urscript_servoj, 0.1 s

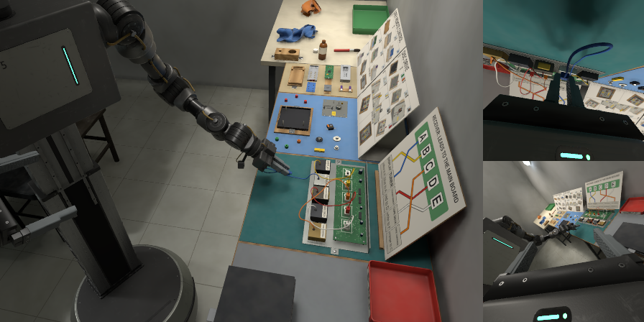R joints 58 45 -27 116 -64 30 -81, 464 -131 1359, -6 96 -26, 92 -5 -39, 110. L joints -20 27 5 98 10 -37 -142, 420 550 872, 67 41 -62, -53 85 -1, 14. Torso joints 922. Base. Camera 989 -196 1779, -53 51 -68, 72 70 -5
servoj([1.0077, 0.7887, -0.4687, 2.0246, -1.1211, 0.5314, -1.4148]) # right
rq_move(0) # right
servoj([-0.3548, 0.4655, 0.0930, 1.7072, 0.1660, -0.6513, -2.4723]) # left
rq_move(223) # left
set_torso([0.922])
set_base([0.000, 0.000, 0.0000])

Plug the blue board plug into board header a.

servoj([1.0097, 0.7879, -0.4701, 2.0206, -1.1225, 0.5322, -1.4166]) # right
servoj([-0.3176, 0.4485, 0.2537, 1.7963, -0.0257, -0.7854, -2.1890]) # left
rq_move(255) # left
set_base([0.000, 0.000, -0.0002])
